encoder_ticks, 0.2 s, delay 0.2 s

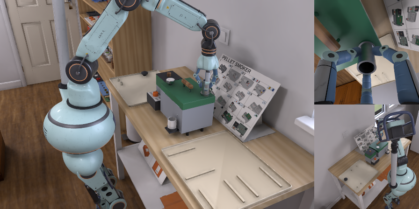R joints 29 28 87 2 63 30, 477 -260 232, 0 0 -100, 51 -86 0, 25, tips 0 -20 146, 18 10 146, -18 11 146. Torso joints 321. Base. Camera -185 -1200 786, 36 79 -50, 91 -41 -1
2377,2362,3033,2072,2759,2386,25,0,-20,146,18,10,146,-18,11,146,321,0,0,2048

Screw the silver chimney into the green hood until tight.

2377,2363,3033,2072,2760,2974,10,0,-1,136,-11,-4,129,7,-5,130,321,0,0,2048
